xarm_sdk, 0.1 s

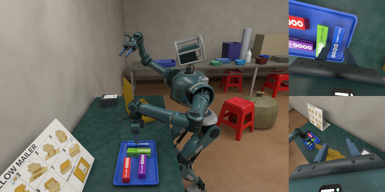R 478 -172 464, 66 49 -57, 60 -80 1, 58. L 494 327 74, 0 0 -100, -27 -96 0, 47. Base. Camera 612 1110 672, -20 -90 -39, -97 23 -4
right.set_servo_cartesian([478.2, -171.8, 464.1, 179.0, -55.5, 37.8])
right.set_gripper_position(447)
left.set_servo_cartesian([493.7, 327.3, 73.6, 179.9, 0.0, -15.9])
left.set_gripper_position(360)
base.move(0.0, 0.0, 0.0)

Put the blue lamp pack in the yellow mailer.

right.set_servo_cartesian([479.1, -171.3, 463.6, 179.1, -55.4, 37.8])
left.set_servo_cartesian([495.9, 328.8, 44.7, 179.9, -0.1, -15.8])
base.move(0.5, 0.1, 0.0)
